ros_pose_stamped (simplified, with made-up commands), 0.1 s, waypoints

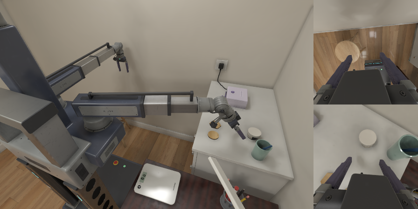R 304 -855 966, 28 -50 -82, -87 -49 0, 80. L 793 169 925, 0 0 -100, 0 -100 0, 80. Camera -354 -713 1625, 69 34 -63, 39 -92 -7
right_pose: {position: {x: 0.3045, y: -0.8554, z: 0.9659}, orientation: {x: 0.824, y: -0.483, z: 0.256, w: 0.151}}
right_gripper: {position: 0.0800}
left_pose: {position: {x: 0.7927, y: 0.1694, z: 0.9245}, orientation: {x: -1.000, y: 0.000, z: 0.000, w: 0.001}}
left_gripper: {position: 0.0800}

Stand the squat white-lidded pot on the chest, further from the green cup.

right_pose: {position: {x: 0.3046, y: -0.8561, z: 0.9364}, orientation: {x: 0.824, y: -0.478, z: 0.263, w: 0.153}}
left_pose: {position: {x: 0.7931, y: 0.1694, z: 0.8928}, orientation: {x: -1.000, y: 0.000, z: 0.000, w: 0.000}}
